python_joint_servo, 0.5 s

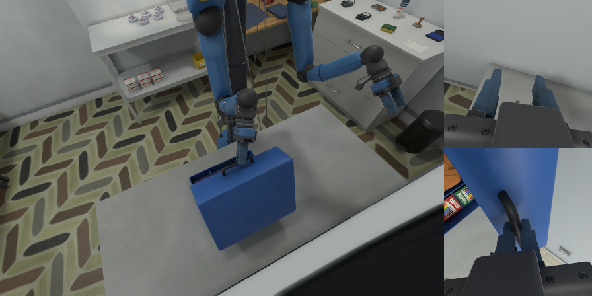R joints 4 9 130 -25 -96 -94, 539 -343 1169, 58 -46 -67, 74 -3 67, 12. L joints 10 18 118 3 -82 -3, 651 299 1198, 82 8 -57, 10 -100 0, 46. Torso joints 789. Base. Camera 862 -534 1823, -52 20 -83, 46 88 -8
right.servo_j([0.072, 0.161, 2.273, -0.436, -1.680, -1.644])
right.gripper.move(0.012)
left.servo_j([0.168, 0.323, 2.063, 0.061, -1.427, -0.050])
left.gripper.move(0.046)
torso.move(0.789)
base.move(0.000, 0.000, 0.000)

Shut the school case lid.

right.servo_j([0.069, 0.055, 2.356, -0.440, -1.660, -1.636])
right.gripper.move(0.009)
left.servo_j([0.169, 0.323, 2.064, 0.062, -1.428, -0.050])
